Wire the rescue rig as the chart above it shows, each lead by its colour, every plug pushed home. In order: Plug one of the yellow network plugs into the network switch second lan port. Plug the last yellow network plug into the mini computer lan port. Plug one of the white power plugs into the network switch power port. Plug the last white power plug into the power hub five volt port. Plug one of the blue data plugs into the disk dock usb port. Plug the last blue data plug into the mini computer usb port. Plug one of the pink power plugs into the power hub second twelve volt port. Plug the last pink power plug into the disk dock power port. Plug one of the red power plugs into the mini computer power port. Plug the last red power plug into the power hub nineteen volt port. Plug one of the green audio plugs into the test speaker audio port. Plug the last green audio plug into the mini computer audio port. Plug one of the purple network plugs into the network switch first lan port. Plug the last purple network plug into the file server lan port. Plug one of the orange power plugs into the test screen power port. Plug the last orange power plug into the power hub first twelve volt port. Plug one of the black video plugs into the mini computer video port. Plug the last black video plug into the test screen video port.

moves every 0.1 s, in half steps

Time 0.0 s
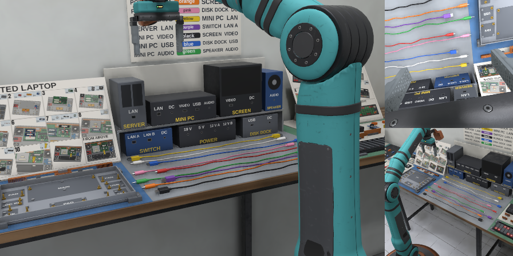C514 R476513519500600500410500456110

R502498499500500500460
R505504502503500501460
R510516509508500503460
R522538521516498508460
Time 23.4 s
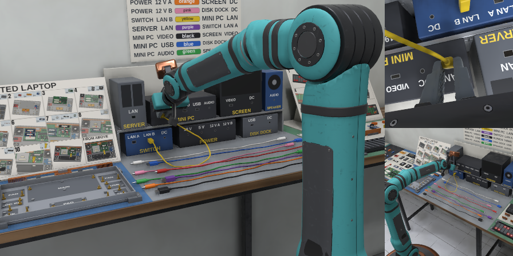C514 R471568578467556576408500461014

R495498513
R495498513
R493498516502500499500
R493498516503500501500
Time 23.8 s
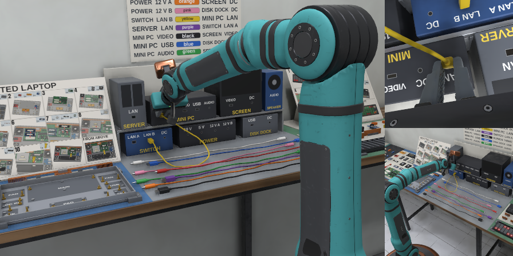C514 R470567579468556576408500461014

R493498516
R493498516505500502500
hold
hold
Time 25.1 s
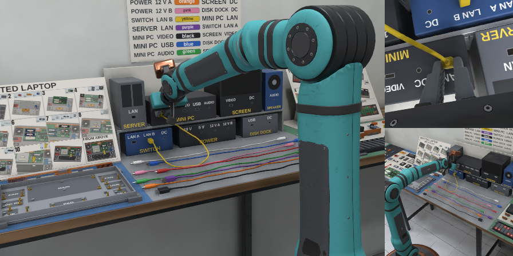C514 R469567580468555577408500461014

R502498495
hold
hold
R501498497500500500510
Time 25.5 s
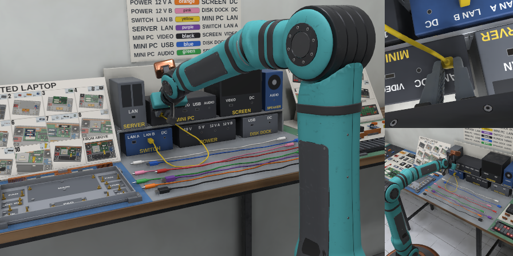C514 R469567580467555577408500461014

R501498497500500500509
hold
hold
R501498497
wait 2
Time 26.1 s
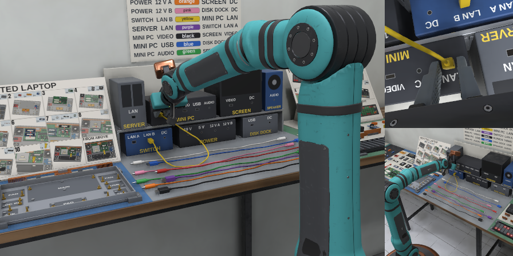C514 R469568580467555577408500461023

R505490487
R511480474
R522462448500498500500
R527452429498492501484
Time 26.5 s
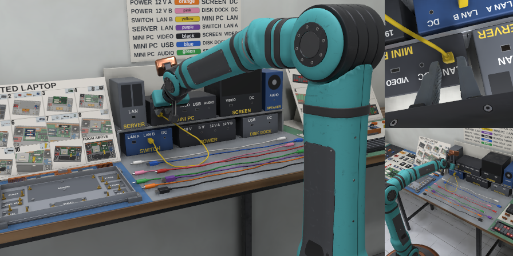C514 R472564575467555576408500460021

R523458424498482501500
R514474434497472499500
R505492448497464499500
R500502457497460499500
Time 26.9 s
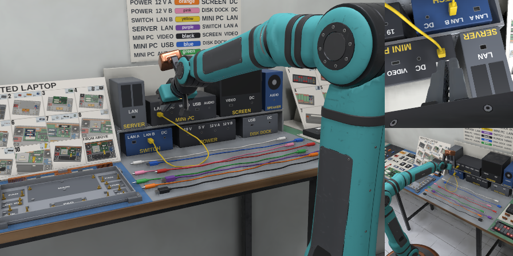C514 R474560563455557569416500445004

R497506460497456499500
R494506459499454498500
R491504463499454498500
R489504463499454498500
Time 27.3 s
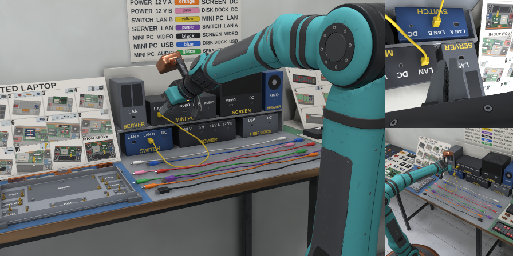C514 R473561557439558554434501424004

R485502469497456499500
R482502473497456499500
R478500477497456499500
R473498481499454498500
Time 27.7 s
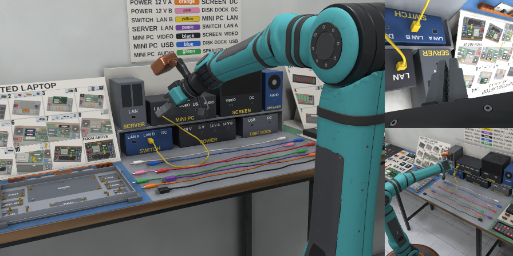C514 R470562552427559535457500410004

R469496487499454498500
R466496490498454496500
R464494491498456496500
R462494492498456496500
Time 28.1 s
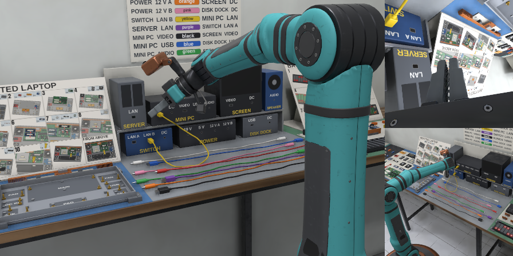C514 R464562550422561513484501401004

R462496492499456498500
R463502494499456498500
R466524497499458498500
R471554499499462498500
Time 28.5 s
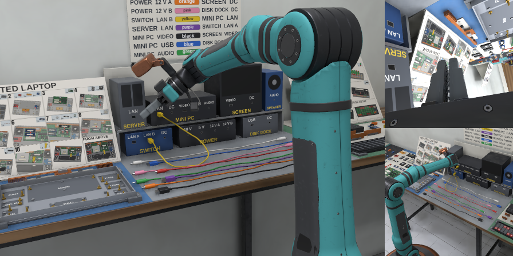C514 R457564550422562492510501401004

R479582502499470498500
R489596505499478498500
R496600506500484500500
R498598505500488500500
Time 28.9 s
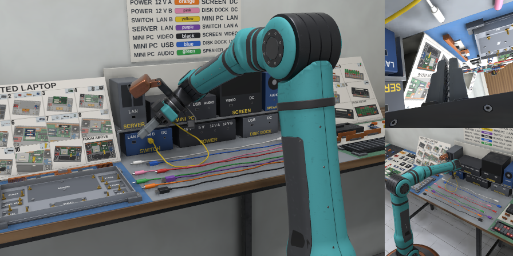C514 R455581551424563482524501403004

R498586505500490500500
R499564503500494500519
R499538503500496500500
R500514500
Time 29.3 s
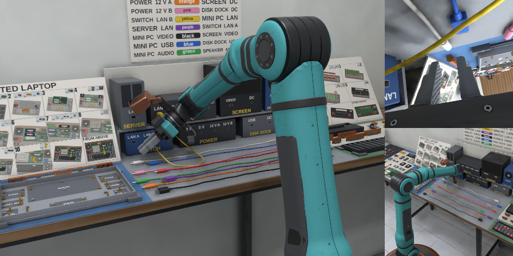C514 R454592552425563479528501404023

hold
hold
hold
R497504499497498503500
R494512496497498508500
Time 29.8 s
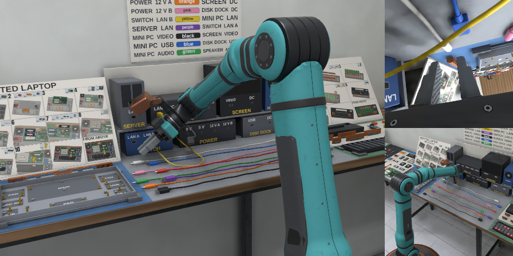C514 R454593552425562478528500404023

R490524496496496512500
R487528495495496515500
R487528495
R489524494498498505500
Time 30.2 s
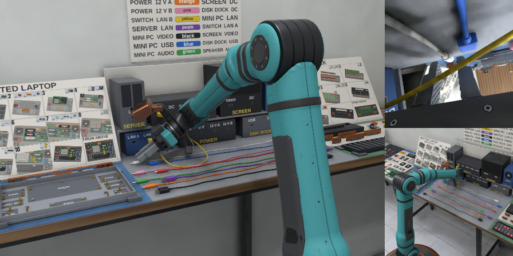C514 R452598551421556475530500405023

R493516494
hold
hold
R500498500500500500477
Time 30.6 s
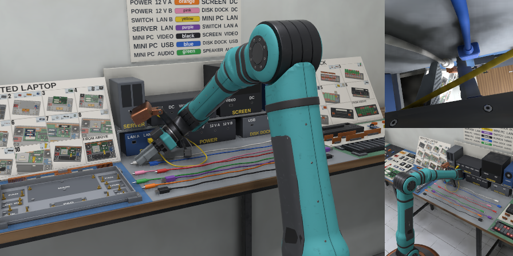C514 R451600551421556475530500405022

hold
hold
R501498497
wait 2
R500484496
R501466493
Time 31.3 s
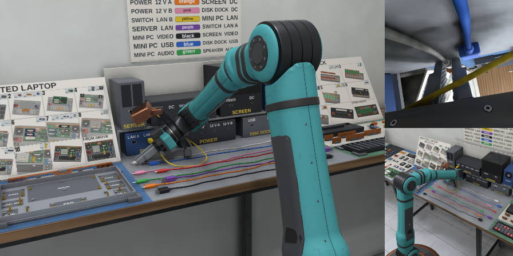C514 R451600551421556475530500405010

R504434488
R507410484
R508390482
R510384481
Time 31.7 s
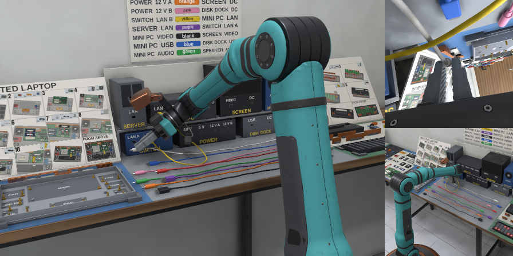C514 R452586548421556475530500405010

R511382480500504500500
R515388483500510500500
R523414488501524502500
R530448494501536502500
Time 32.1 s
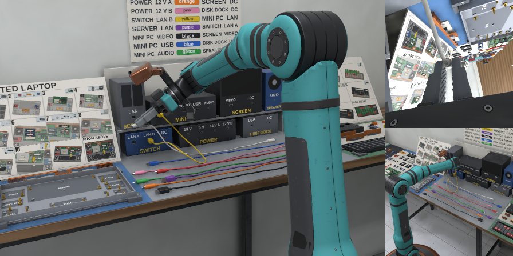C514 R454567546420556479525500403010

R534476499501544502500
R535490501500546500500
R534496503502546499500
R534498503502544499500
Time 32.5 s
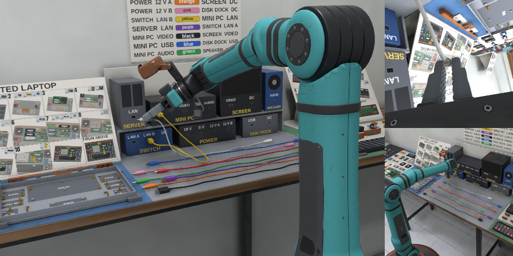C514 R460564546417555502498500400010

R534496503502544499500
R535498505500546500500
R535496505500546500500
R535496507502546499500
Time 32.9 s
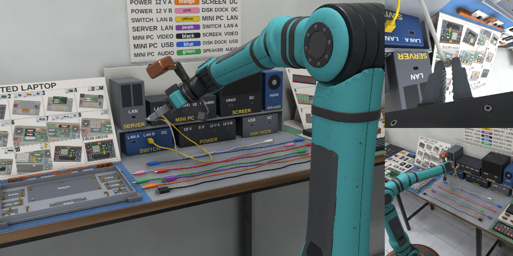C514 R466564548420555524470499405010

R533496508502546499500
R534498510502546499500
R532496511500546500500
R533496512500546500500
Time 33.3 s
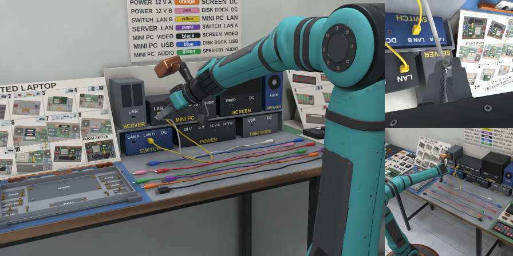C514 R472564550430555546445500417010

R533496512499546498500
R534496514501544497500
R531498513501544497500
R529498514502542499500
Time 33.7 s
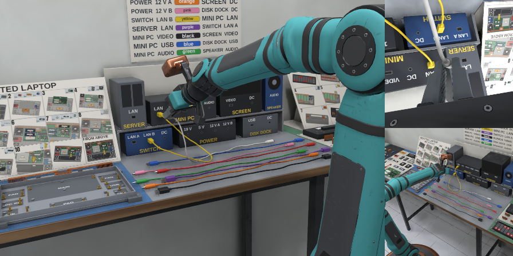C514 R478563552446556563424500435010

R528502517500540500500
R525508520500538500500
R518522529500534500500
R503548544502526499500
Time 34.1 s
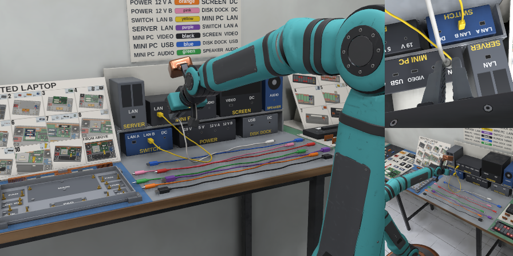C514 R482565556462556574411500454010

R489574558502516499500
R479590565
R476588564
R476578564
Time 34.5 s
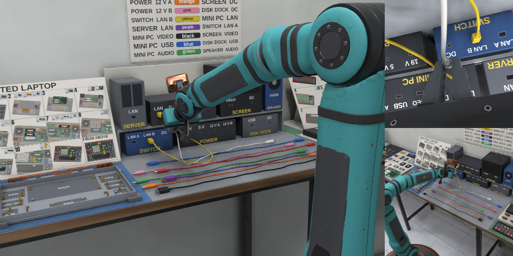C514 R479580567468556577408501461010

R477560561
R480542551
R486524536
R494508517501500502500
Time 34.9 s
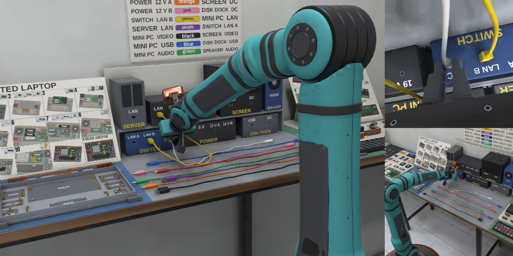C514 R475589577468556576408501461010

hold
hold
hold
hold
R498498501
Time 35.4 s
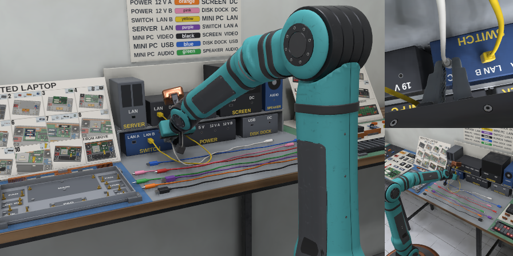C514 R475589578467555577408500461010

R496496506
R496496510
R495496513
R495498513
